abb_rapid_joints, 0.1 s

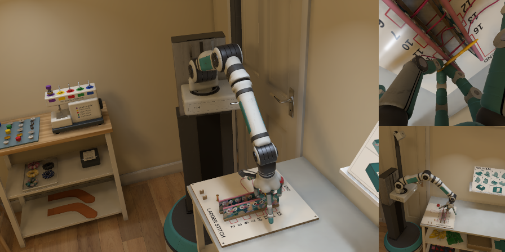R joints -12 58 76 11 58 -92, 628 165 71, -23 11 -97, -11 98 14, 4, tips 0 -9 146, 109 -36 132, 7 8 146, -7 8 146, -110 -36 132. Torso joints 738. Base. Camera 1838 -166 1095, -88 4 -48, 9 99 -9
MoveAbsJ [-12.3,57.7,76.3,10.7,57.9,-91.6], vmax, fine, tool0;
g_MoveTo 4.2;
Set_thumb [0.0,-9.2,145.8];
Set_index [109.4,-35.8,132.1];
Set_middle [6.7,8.1,146.4];
Set_ring [-6.6,8.2,145.9];
Set_little [-110.4,-35.5,131.6];
Set_torso [738.2];
Set_base [0.0,0.0,0.0];

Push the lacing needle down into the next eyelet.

g_MoveTo 0.0;
Set_thumb [0.0,-3.7,143.2];
Set_index [103.4,-33.8,137.1];
Set_middle [2.9,3.7,143.8];
Set_ring [-2.9,3.7,143.5];
Set_little [-104.4,-33.6,136.6];
